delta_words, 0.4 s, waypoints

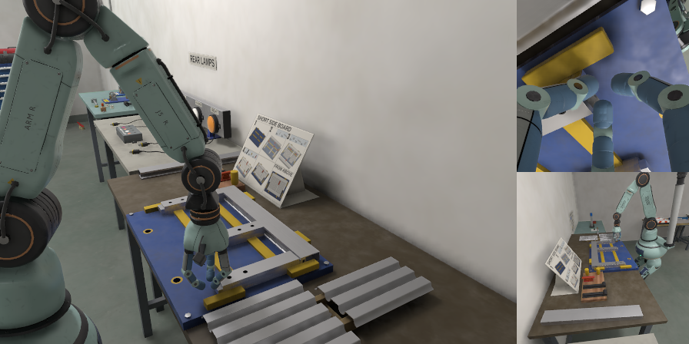R -113 513 676, -1 100 0, -86 -1 51, 15, tips 0 -13 147, 14 8 147, -15 9 147. Base. Camera 1347, -1 37 93, 100 1 0

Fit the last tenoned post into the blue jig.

R down 18 tipaway 0 close 15t500508500i492495500m507496500 B500500500
